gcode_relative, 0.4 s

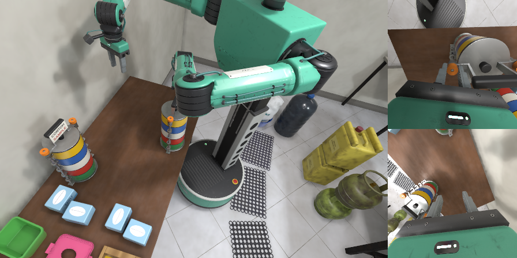R 537 -285 1215, 1 1 -100, 35 -94 0, 50. L 293 -157 1056, 0 0 -100, 87 50 0, 26. Base. Camera 730 461 1747, -43 -46 -78, -83 55 13

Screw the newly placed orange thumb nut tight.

T2 G91 G1 X0.0 Y0.0 Z0.0 A0.0 B0.1 C-47.0 S19.0
